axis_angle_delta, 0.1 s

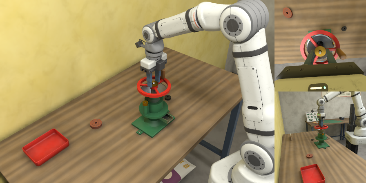R 166 -486 1050, 0 0 -100, -95 -32 0, 39. Base. Camera 644 321 1709, -35 -72 -60, -88 46 -3

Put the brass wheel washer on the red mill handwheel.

position: 0.0 0.0 -0.1; rotation: 0.92 0.39 0.01 0.3; gripper: 0.0
base: 0.0 0.0 0.0
